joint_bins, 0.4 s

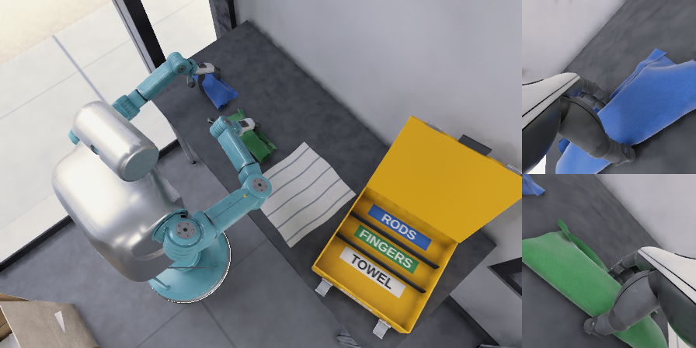R joints 71 5 -83 84 24 -86 84, 537 35 15, 0 0 -100, 100 -10 0, 67, tips 15 4 125, 21 86 125, 4 86 125. L joints 38 33 -13 85 35 -70 3, 601 352 16, 0 0 -100, -100 10 0, 74, tips 15 -1 125, 21 -90 125, 5 -91 125. Torso joints 263. Base. Camera 118 -579 1339, 24 31 -92, 73 -69 -4

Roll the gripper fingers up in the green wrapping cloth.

128 128 129 126 130 130 126 146 128 131 128 128 124 128 128 123 128 129 127 128 126 128 128 128 161 128 124 128 128 132 128 128 132 128 128 128 128 128
